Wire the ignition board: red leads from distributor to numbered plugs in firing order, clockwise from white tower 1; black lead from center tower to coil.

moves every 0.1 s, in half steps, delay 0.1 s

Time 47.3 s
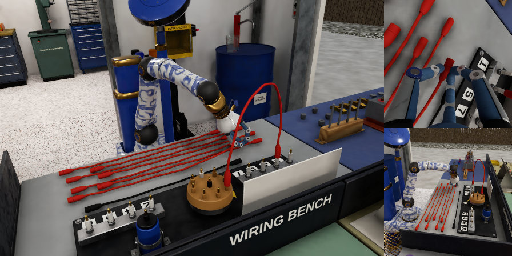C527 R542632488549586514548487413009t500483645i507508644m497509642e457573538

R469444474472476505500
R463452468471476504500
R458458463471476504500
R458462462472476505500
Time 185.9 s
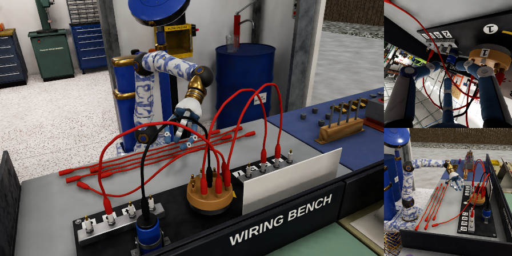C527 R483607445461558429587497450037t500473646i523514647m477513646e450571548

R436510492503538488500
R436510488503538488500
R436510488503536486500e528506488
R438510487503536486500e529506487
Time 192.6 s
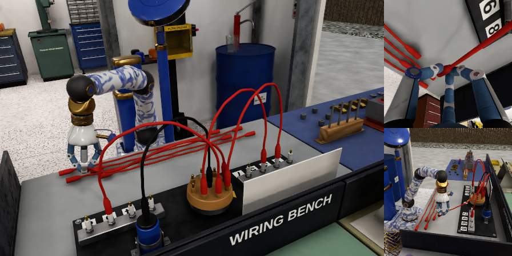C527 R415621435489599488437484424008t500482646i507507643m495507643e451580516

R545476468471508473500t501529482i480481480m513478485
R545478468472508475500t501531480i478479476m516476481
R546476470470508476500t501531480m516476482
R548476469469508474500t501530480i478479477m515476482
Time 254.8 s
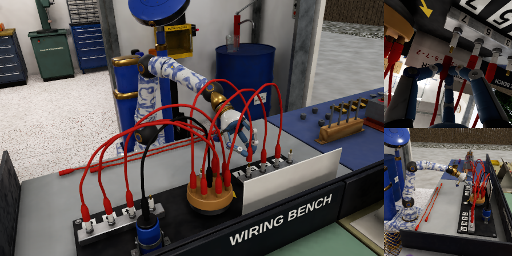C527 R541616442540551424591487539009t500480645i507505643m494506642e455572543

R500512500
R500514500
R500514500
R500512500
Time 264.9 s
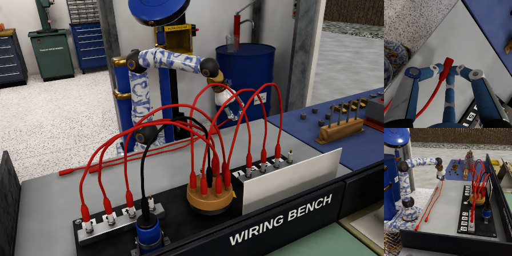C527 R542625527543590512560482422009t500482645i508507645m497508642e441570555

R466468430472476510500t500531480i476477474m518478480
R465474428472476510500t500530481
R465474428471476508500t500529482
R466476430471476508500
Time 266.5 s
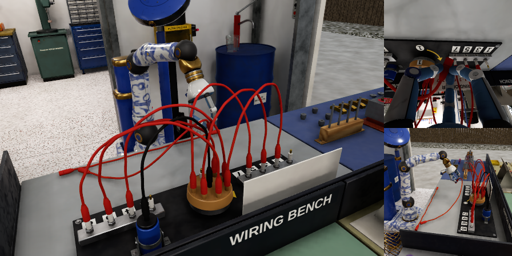C527 R511603466529586459596472508008t500481645i508506645m497507642e442570552

R462484427472476510500
R461486428472476510500i479475477m514478483
R461490428469476509500
R461494428469476509500
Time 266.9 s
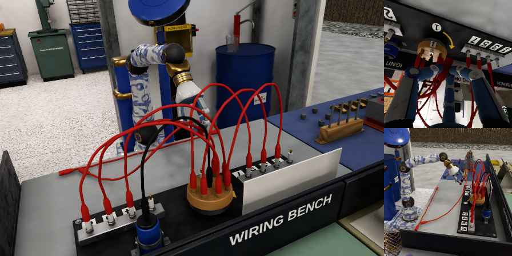C527 R503600451532579448594482530008t500481645i508506645m497507642e442570551

R461498428471476508500i480474477
R464504426471476508500
R469510426471476508500i481474477m513478483
R481522434473478509500
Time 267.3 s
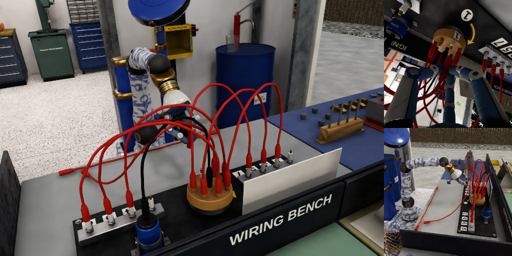C527 R495600435538569438587495549008t500481645i508506645m497507642e442571549

R493530442475482508500
R505534456481486506500t500531480m512477484
R513532469486490504500
R514526481492494501500i482473478m512477485
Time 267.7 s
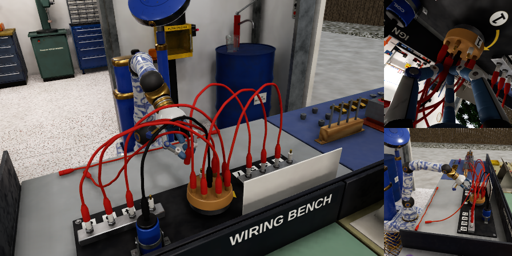C527 R495606423543561434580508559008t500481645i508506645m497507642e446571544

R510518487t500526485i487477485m506479490
R506510493t500523487i491480488m502481493
hold
Rt500525486
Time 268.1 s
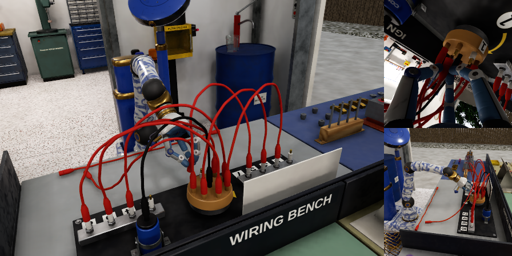C527 R496609421544560433579510560008t500481645i508506645m496507642e447572542

Rt500527484m504482492
hold
Rt500526485
hold
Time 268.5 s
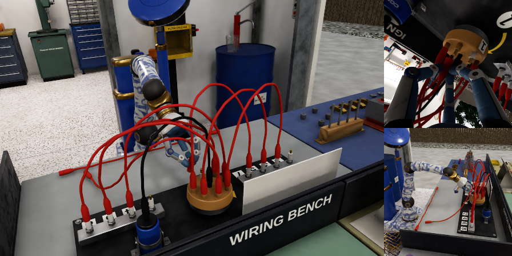C527 R496609421544560433579510560008t500481645i508506645m496507642e447572542

R501502502499500498500
R503508503496500491500
R503512503493500488500
R502514504492500486500
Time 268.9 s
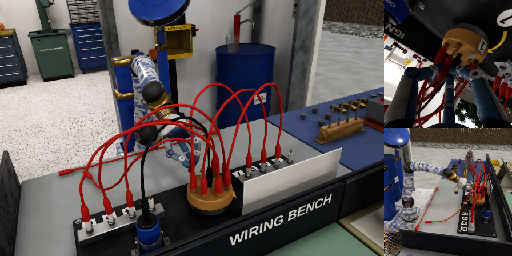C527 R497610421546557432580507560008t500481645i508506645m496507642e447571542

R501514502495500489500
R498512501
R500512500
R500512500
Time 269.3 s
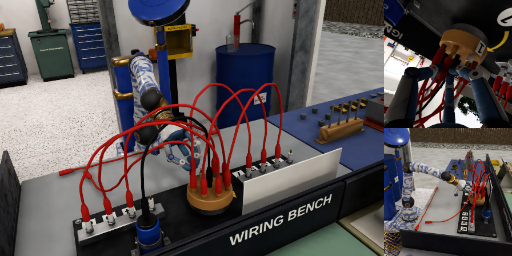C527 R497613422549552430580504560008t500481645i508506645m496507642e445571544

R500514500
R498514501
R500516500500500500500t500528483i489479486m508480489
R502520499t500531481i486477483m511478486
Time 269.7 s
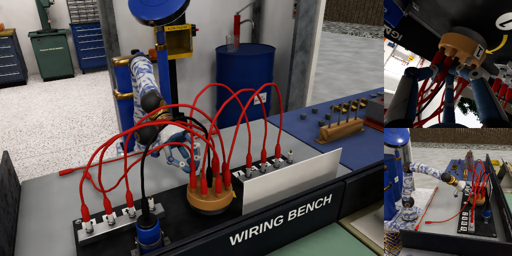C527 R497614422549551429580505559008t500481645i507506644m496507642e445571544

R502522499t500532479i483476480m514477482
R502526499
R502526499t500530482i472482472m524482476
R502520499m524483477
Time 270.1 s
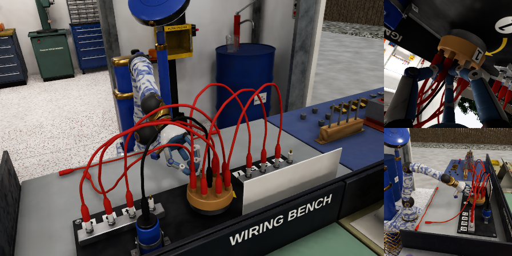C527 R497616422549550429580505559008t500481645i506506644m495506642e445571544

hold
Ri473481473
hold
R504516500
R504508500
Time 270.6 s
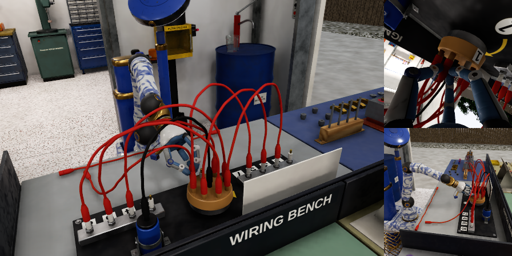C527 R496616422549550429580505559008t500481645i505507644m495507642e445571544

R504502500
R504498500
R504496500
hold
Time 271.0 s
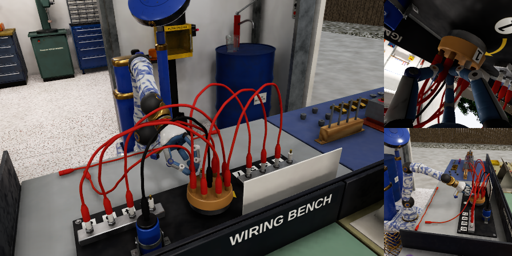C527 R497616421549551429580505559008t500481645i506507644m496507642e445571543

hold
R500496500t500521489i479485482m517486485
R497496499t500506498i493495496m505496497
R497496499t500499500i501500500m499500500
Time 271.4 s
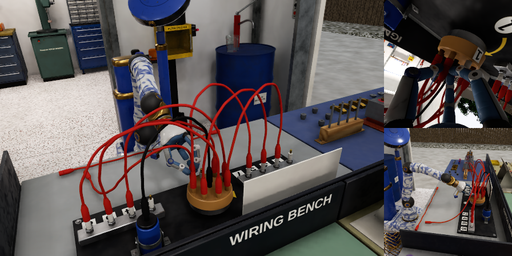C527 R497616421549552430580505559008t500481645i506507645m496507642e446571543

R496494500t500499500i501501500m499500500
R495490504t500499499i501501499m499500499
R491486510t500498499i501501499m498500499
R486480519t500494500i507504500m491504501
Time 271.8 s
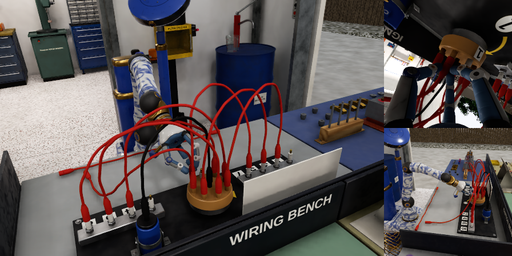C527 R496614422549551430580504559013t500479645i509508645m494508642e445571544

R482474525t500493501i512505501m487505503
R480472526507504497500i512504502m487504504
R482474523517510493500t500499501m491502503
R479478522524516490500i505501501m494501502
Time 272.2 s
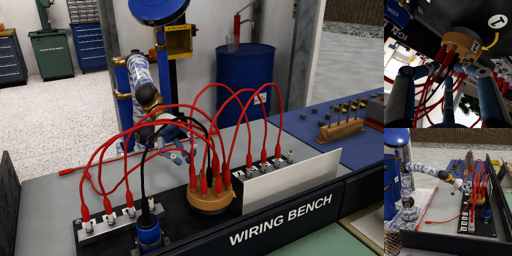C527 R492609427549553430582501558033t500472646i520512646m482513645e441571548

R476480521527518486500
R473482518529520486500
R472486516529522487500
R469488515528522488500m499500500
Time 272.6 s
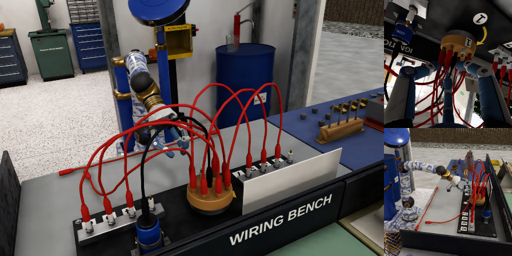C527 R487605431545562435588483544037t500473647i523513646m478513646e440570551

R469490515528522488500
R466494512528524488500
R467498510528524488500
R465498510526526489500
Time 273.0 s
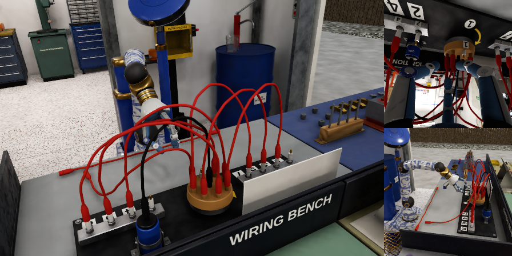C527 R480604434540570441592468524038t500473647i523513646m477513646e440570551

R465498510527526491500
R465500510525526492500
R466502506525526492500
R464504507525528492500
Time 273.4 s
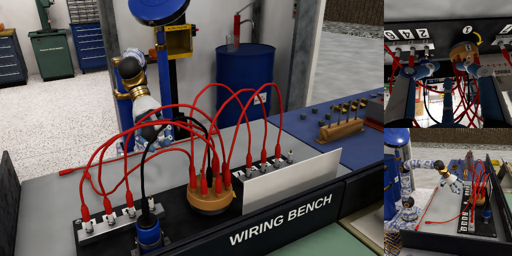C527 R472604437535578448591459499038t500473647i523513646m477513646e440570549

R466504506525528492500
R466504506524530494500
R465506504524530494500
R465506504524530494500
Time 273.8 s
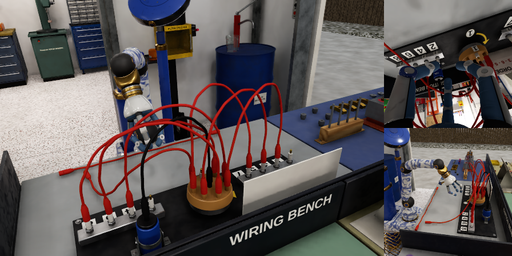C527 R465605438529585455586457473038t500473647i523513646m477513646e442571546

R466506506522530495500
R465506504521530498500
R465506504521532498500
R465508504521532498500
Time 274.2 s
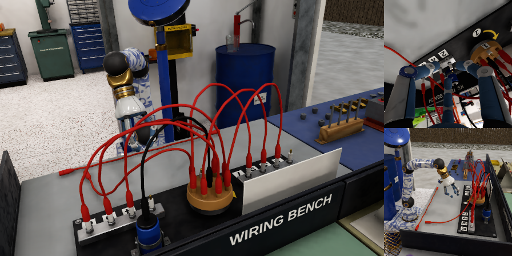C527 R457606440523590464576460448038t500473647i523513646m477513646e443571542

R467508503519530498500
R479506502511518500500
R494502501504508500500
hold
